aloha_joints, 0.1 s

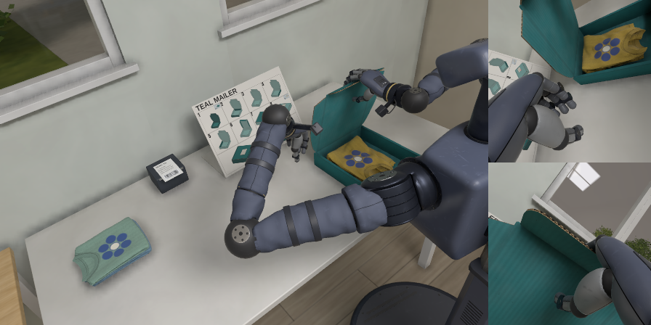R joints 100 32 -95 135 9 -92 96, 520 -24 291, 76 14 -63, 62 11 78, 39, tips 15 19 124, 21 72 125, 4 74 125, -12 73 121, -27 77 109. L joints 57 71 -32 125 98 -80 -2, 418 244 212, 0 0 -100, -61 79 0, 26, tips 15 -26 125, 21 -68 125, 4 -68 125, -13 -67 122, -27 -69 109. Torso joints 612. Base. Camera -322 664 902, 74 -24 -63, -41 -90 -14
[0.995, 1.245, -0.560, 2.188, 1.710, -1.402, -0.029, 0.27, 0.015, -0.026, 0.125, 0.021, -0.068, 0.125, 0.004, -0.068, 0.125, -0.013, -0.067, 0.122, -0.027, -0.069, 0.109, 1.750, 0.558, -1.660, 2.358, 0.153, -1.606, 1.676, 0.41, 0.015, 0.019, 0.124, 0.021, 0.072, 0.125, 0.004, 0.074, 0.125, -0.012, 0.073, 0.121, -0.027, 0.077, 0.109, 0.612, 0.000, 0.000, 0.000]

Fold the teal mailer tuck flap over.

[0.996, 1.244, -0.560, 2.187, 1.710, -1.402, -0.029, 0.27, 0.015, -0.026, 0.125, 0.021, -0.068, 0.125, 0.004, -0.068, 0.125, -0.013, -0.067, 0.122, -0.027, -0.069, 0.109, 1.747, 0.558, -1.655, 2.349, 0.164, -1.596, 1.678, 0.42, 0.015, 0.018, 0.124, 0.021, 0.074, 0.125, 0.004, 0.075, 0.125, -0.012, 0.074, 0.122, -0.027, 0.075, 0.110, 0.612, 0.000, 0.000, 0.000]
